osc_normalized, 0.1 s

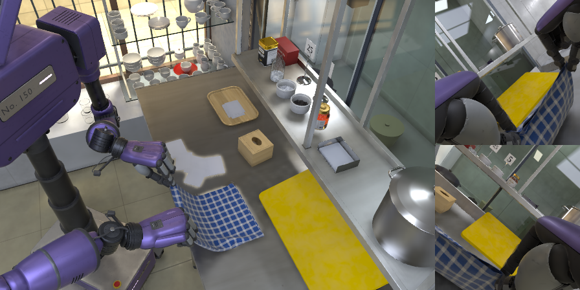R 766 -49 220, 34 30 -89, 58 68 45, 0, tips 27 67 219, 29 93 221, 11 79 110, -17 75 98, -38 73 89. L 569 146 218, 51 12 -85, -83 -20 -52, 0, tips 27 -65 218, 29 -91 220, 11 -79 109, -18 -75 98, -38 -73 89. Camera 1171 -641 1476, -29 62 -73, 91 42 -1

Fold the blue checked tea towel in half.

[0.002, -0.005, 0.056, -0.019, 0.023, 0.012, 1.00, 0.000, 0.000, 0.000, 0.000, 0.000, 0.000, 0.000, 0.000, 0.000, 0.000, 0.000, 0.000, 0.000, 0.000, 0.000, 0.002, -0.013, 0.053, 0.027, 0.032, 0.031, 1.00, 0.000, 0.000, 0.000, 0.000, 0.000, 0.000, 0.000, 0.000, 0.000, 0.000, 0.000, 0.000, 0.000, 0.000, 0.000]
